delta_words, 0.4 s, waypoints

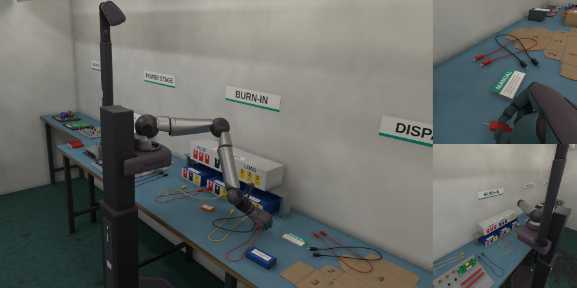R 290 844 1463, 33 82 47, 82 -1 -58, 1, tips 15 34 124, 16 57 125, 7 43 71, -10 40 63, -21 40 56. Base. Camera 887, 2 29 96, 100 -5 0

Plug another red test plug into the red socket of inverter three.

R up 6 away 1 tipaway 0 close 1t502516495i503484494m500500495r500500495l500501496 B500500500
